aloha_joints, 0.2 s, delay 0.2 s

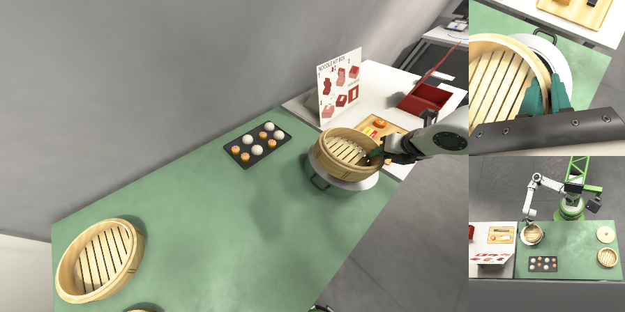R joints 112 92 -104 112 -115 57 51, 613 -408 170, 34 -32 -88, -68 -73 0, 18. Torso joints 463. Base. Head -24 52. Camera 511 164 578, 56 -25 -79, -41 -91 0
[1.962, 1.614, -1.812, 1.955, -2.010, 0.994, 0.898, 0.19, 0.463, 0.000, 0.000, 0.000, -0.417, 0.909]

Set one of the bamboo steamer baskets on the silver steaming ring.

[1.967, 1.605, -1.820, 1.920, -1.998, 0.972, 0.859, 0.11, 0.463, 0.000, 0.000, 0.000, -0.415, 0.910]
